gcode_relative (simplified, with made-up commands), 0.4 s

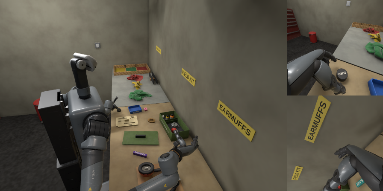R 496 -319 1106, 51 86 4, 81 -46 -36, 96, tips 17 -13 122, 29 106 123, 6 107 125, -18 107 121. L 325 502 842, 61 17 -77, 38 -92 10, 55, tips 17 2 124, 28 -94 125, 6 -44 75, -13 -40 66. Base. Camera 28 -810 1709, 36 80 -48, 91 -42 -1

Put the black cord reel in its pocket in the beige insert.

T2 G91 G1 X3.8 Y0.2 Z-3.2 A0.0 B0.0 C0.0 S51.6
T2 M100 (thumb) -0.1 -2.5 0.0
T2 M100 (index) -0.6 3.7 0.0
